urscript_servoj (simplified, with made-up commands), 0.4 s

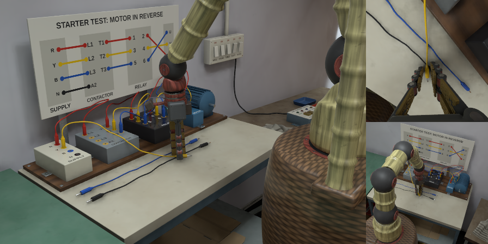R joints -2 5 72 68 -4 37 136, 542 4 23, -4 -4 -100, 75 -66 0, 20. Torso joints 303. Base. Camera -239 847 561, 63 -69 -35, -74 -67 -1
servoj([-0.0284, 0.0830, 1.2624, 1.1837, -0.0683, 0.6463, 2.3714])
rq_move(217)
set_torso([0.303])
set_base([0.000, 0.000, 0.0000])

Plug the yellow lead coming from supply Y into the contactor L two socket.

servoj([-0.0293, 0.0779, 1.2776, 1.1680, -0.0693, 0.6532, 2.3728])
rq_move(255)
set_base([0.000, 0.000, 0.0003])
